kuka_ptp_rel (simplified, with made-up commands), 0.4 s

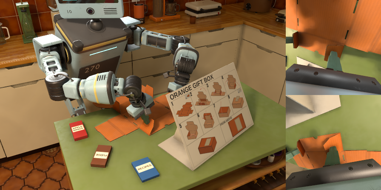R joints 117 22 -86 70 101 -79 47, 613 -77 50, -1 32 -95, 0 -95 -32, 0. L joints 115 24 -83 72 -82 82 -133, 613 95 48, 0 -30 -95, 0 95 -30, 0. Torso joints 387. Base. Camera 1363 -688 762, -67 53 -51, 63 77 -2

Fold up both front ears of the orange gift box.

R: PTP_REL {A1 -3.43, A2 -0.77, A3 0.54, A4 -0.27, A5 -0.83, A6 3.95, A7 -0.58}
R: GRIP(0.3)
L: PTP_REL {A1 -3.46, A2 -0.64, A3 0.40, A4 -0.42, A5 -0.36, A6 -4.29, A7 -0.99}
L: GRIP(0.1)
